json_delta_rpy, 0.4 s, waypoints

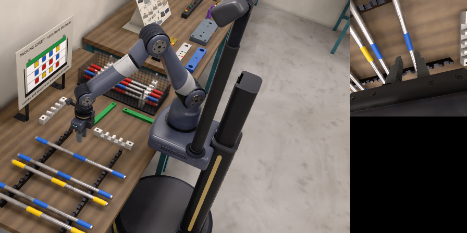R 390 347 959, 0 0 -100, 0 -100 0, 27. Base. Camera -166 1386 2137, 14 -76 -64, -91 -35 21

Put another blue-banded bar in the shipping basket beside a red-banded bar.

{"arm": {"position": {"x": 0.1, "y": -0.5, "z": -17.9}, "grip": 0.36}, "base": {"forward": 0.0, "left": 0.1, "turn_left": 0.0}}
